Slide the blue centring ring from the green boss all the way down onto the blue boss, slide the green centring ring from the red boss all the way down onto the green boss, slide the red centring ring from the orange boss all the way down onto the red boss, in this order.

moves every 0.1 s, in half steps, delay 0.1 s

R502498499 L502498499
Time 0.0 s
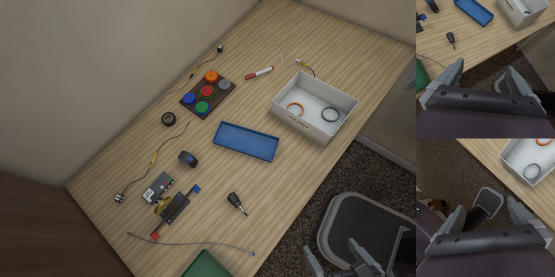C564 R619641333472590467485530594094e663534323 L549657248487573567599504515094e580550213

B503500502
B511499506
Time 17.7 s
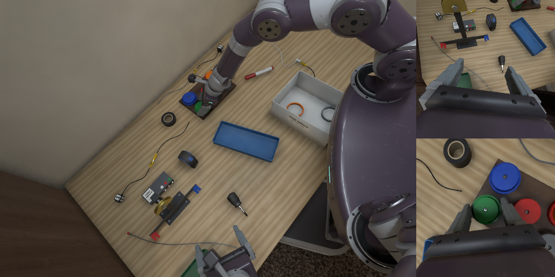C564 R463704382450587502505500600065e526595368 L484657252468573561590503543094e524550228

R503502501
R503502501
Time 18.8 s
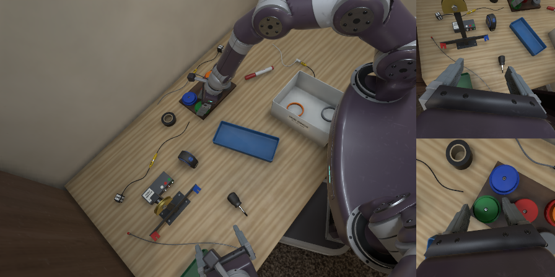C564 R463701382450587502505500600072e527592368 L484657252468573561590503543094e524550228

R507484523
R512490541500504500500
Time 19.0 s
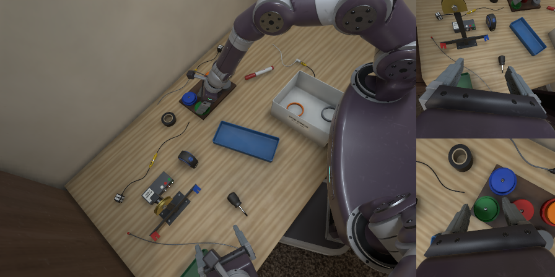C564 R464699383450587503506500600072e527590368 L484657252468573561590503543094e524550228

R517494558500504500500
R521494574500506500500
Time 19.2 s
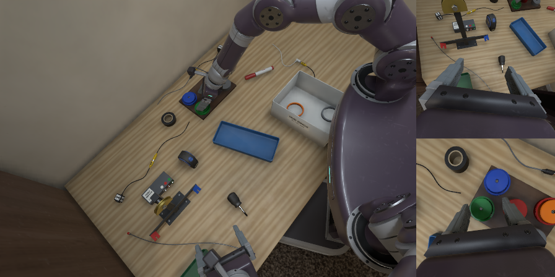C564 R465698387450587504507500600072e527589371 L484657252468573561590503543094e524550228

R523496585500508500500
R523498590500508500500
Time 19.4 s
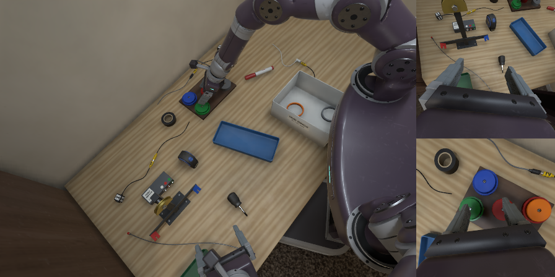C564 R467697395450587504509500600072e528588376 L484657252468573561590503543094e524550228

R523500590500506500500
R522502582500506500500
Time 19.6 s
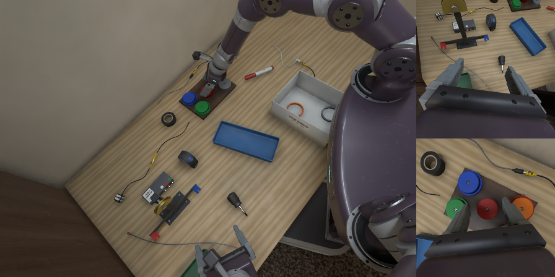C564 R469697405451587506512500599072e530589382 L484657252468573561590503543094e524550228

R520504572501506502500
R515506554503506501500
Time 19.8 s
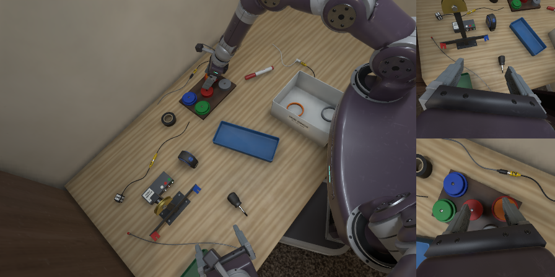C564 R472698414451587506514501599072e531590388 L484657252468573561590503543094e524550228

R508506538
R504504520
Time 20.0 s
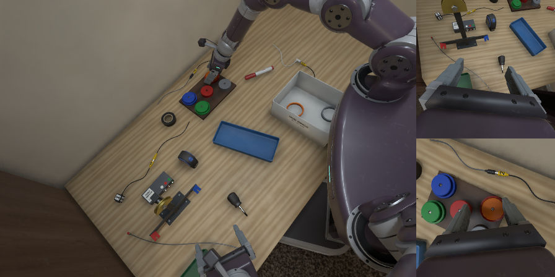C564 R473699420451587508516500599072e533591391 L484657252468573561590503543094e524550228

hold
hold
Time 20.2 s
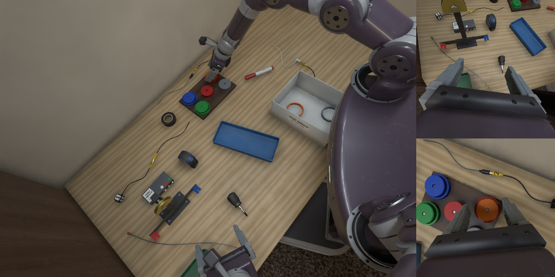C564 R474699423451587508516500599072e533593393 L484657252468573561590503543094e524550228

hold
hold
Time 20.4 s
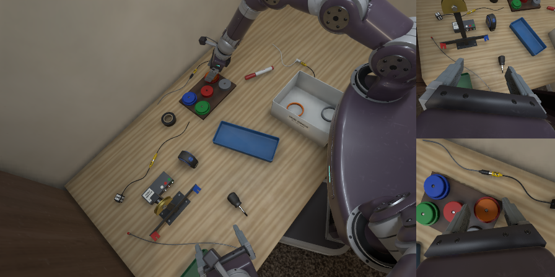C564 R474699423451587508516500599072e533593393 L484657252468573561590503543094e524550228

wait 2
R504502499
R504506500
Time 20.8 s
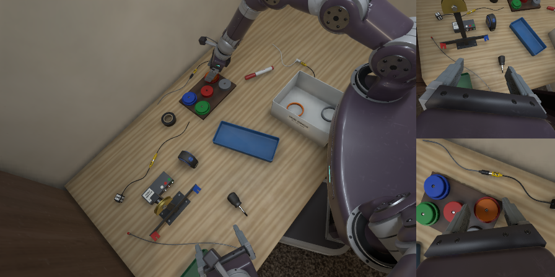C564 R474699423451587508516500599072e533593393 L484657252468573561590503543094e524550228

R503508501
R502508499
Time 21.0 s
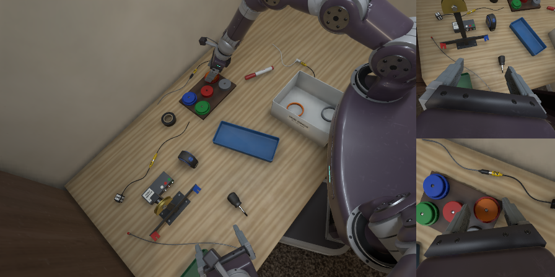C564 R474700423451587508516500599072e533593393 L484657252468573561590503543094e524550228

R502508499
R502508499
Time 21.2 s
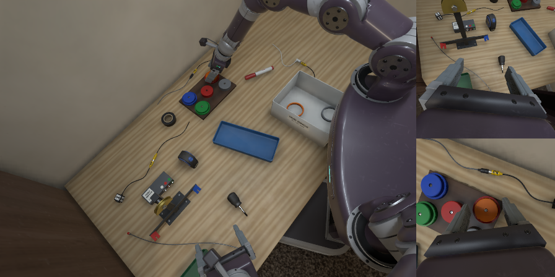C564 R474701423451587508516500599072e533594393 L484657252468573561590503543094e524550228

R502510499
R504510499
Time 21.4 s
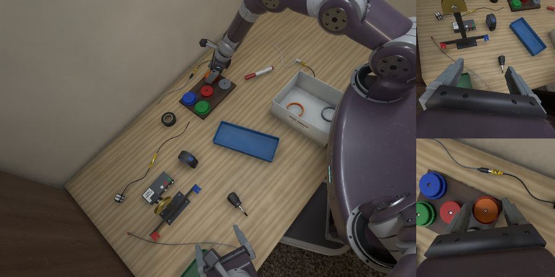C564 R474702423451587508516500599072e533596393 L484657252468573561590503543094e524550228

R504508499
R502502499
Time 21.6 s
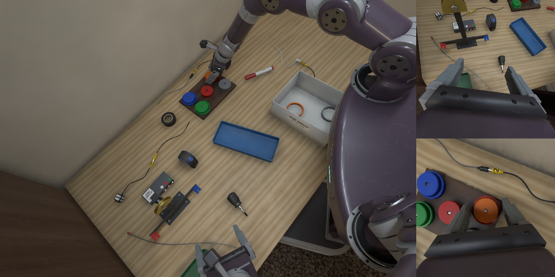C564 R474704423451587508516500599072e533597393 L484657252468573561590503543094e524550228

hold
hold
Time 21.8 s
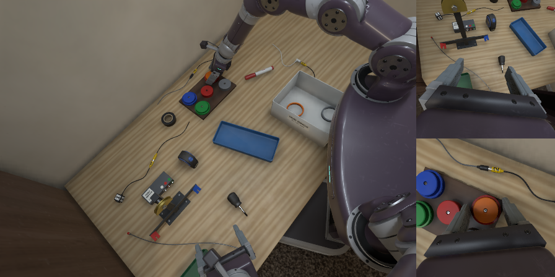C564 R474704423451587508516500599072e533597393 L484657252468573561590503543094e524550228

R502498499500500500460
R502498499498500501460
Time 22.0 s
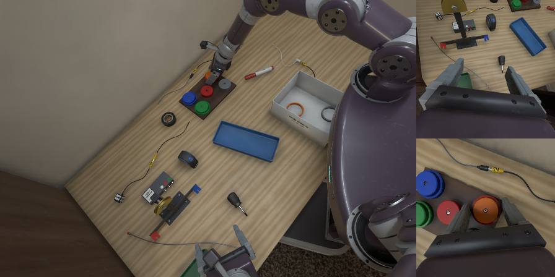C564 R474704423451587508516500599072e533597393 L484657252468573561590503543094e524550228

R502498499500500500490
R502498499500500500490
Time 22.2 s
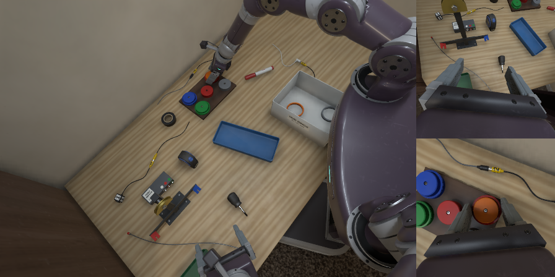C564 R474704423451587508516500599066e533597393 L484657252468573561590503543094e524550228

R502496499500500500490
R502488499
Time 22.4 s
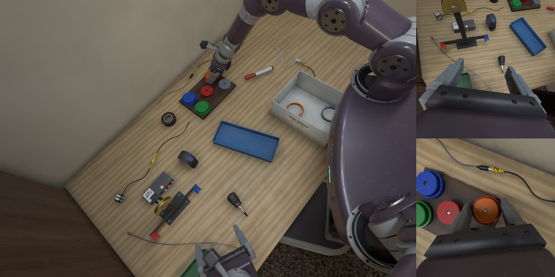C564 R474704423451587508516500599066e533597393 L484657252468573561590503543094e524550228

R502478499
R502472499
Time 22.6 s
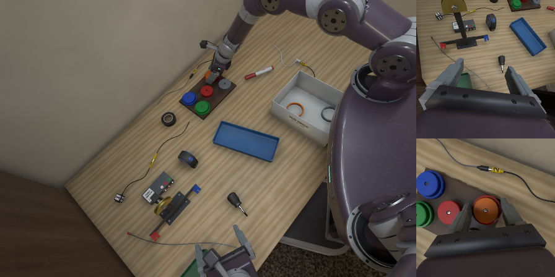C564 R474703423451587508516500599066e533597393 L484657252468573561590503543094e524550228

R502470493
R495474476500504500500
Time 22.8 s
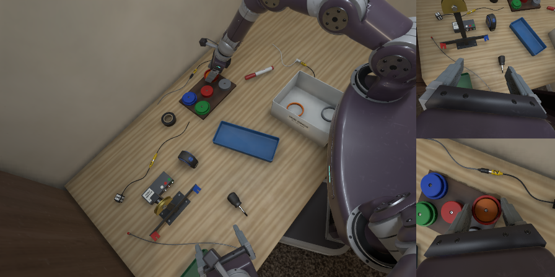C564 R474701423451587508516500599066e533594393 L484657252468573561590503543094e524550228

R492482452500506500500
R485490429500508500500
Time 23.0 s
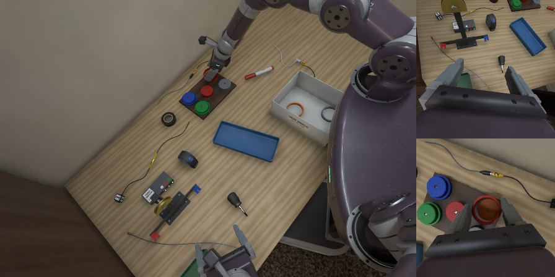C564 R473698421451587509518500598066e533591391 L484657252468573561590503543094e524550228

R484498420500510500500
R487508430499508498500
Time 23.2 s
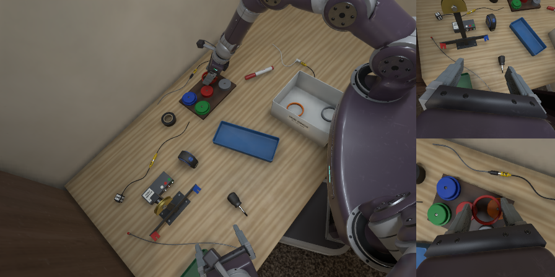C564 R471697414451586510521500598066e531589386 L484657252468573561590503543094e524550228

R492512452499506498500
R497508477
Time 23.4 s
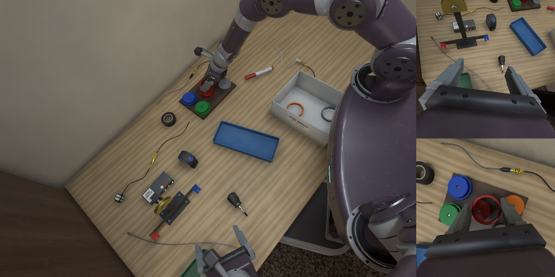C564 R469698406452587512524500597066e530590380 L484657252468573561590503543094e524550228

R502502493
hold
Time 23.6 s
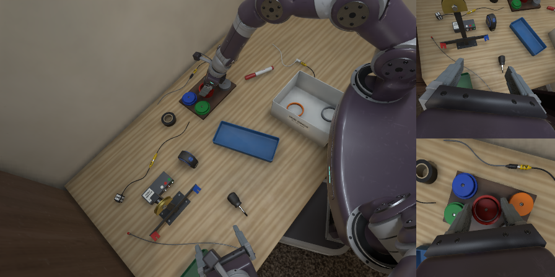C564 R469699403452587513526500597066e530591378 L484657252468573561590503543094e524550228

hold
hold
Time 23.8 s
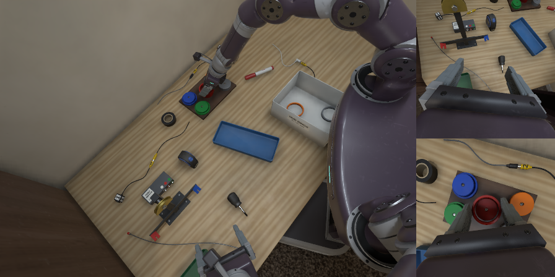C564 R469699403452587513526500597066e530591378 L484657252468573561590503543094e524550228

hold
R502502499
R502504499
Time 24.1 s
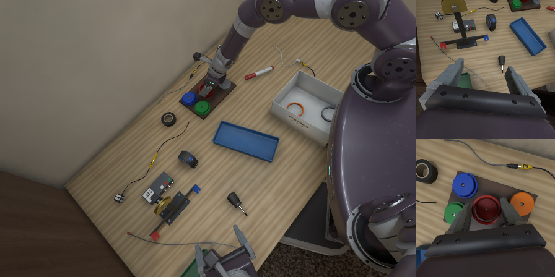C564 R468699403452587513526500597066e530591378 L484657252468573561590503543094e524550228

R502506499
R502508499
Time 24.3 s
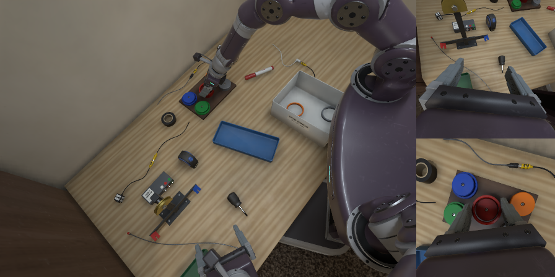C564 R468699403452587513525500597066e530591378 L484657252468573561590503543094e524550228

R502510499
R503510501
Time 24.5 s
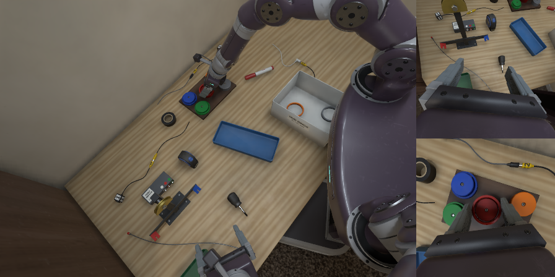C564 R468701403452587512525500597066e530592378 L484657252468573561590503543094e524550228

R503510501501500502500
R502510499
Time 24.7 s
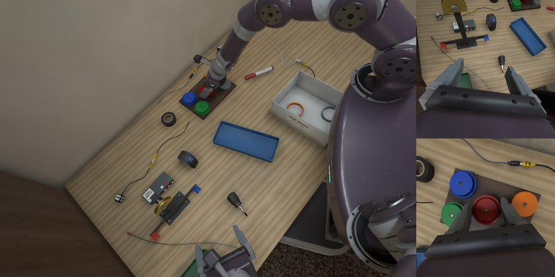C564 R468702403452587512525500597066e530594378 L484657252468573561590503543094e524550228

R502508499
R502508499
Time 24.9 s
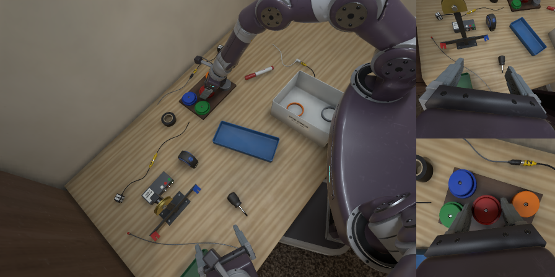C564 R468703403452587513525500597066e530595377 L484657252468573561590503543094e524550228

R502508499
hold
